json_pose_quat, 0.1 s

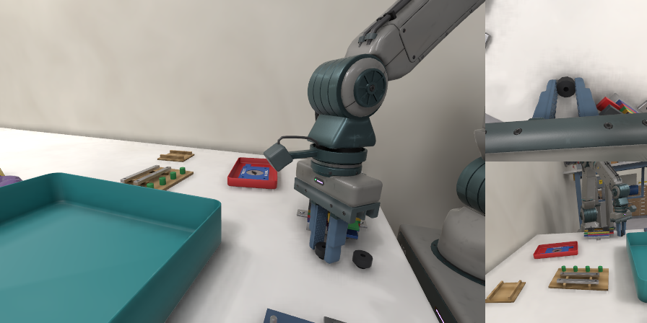R 382 203 18, -1 0 -100, 64 -77 0, 23. Base. Camera 416 521 231, 28 -92 -28, -96 -29 2
{"arm": {"position": [0.382, 0.203, 0.018], "rotation": [0.002, -0.941, -0.338, 0.003], "gripper": 0.023}, "base": [0.000, 0.000, 0.000]}

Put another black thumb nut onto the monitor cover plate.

{"arm": {"position": [0.382, 0.203, 0.032], "rotation": [0.001, -0.899, -0.438, 0.003], "gripper": 0.014}}
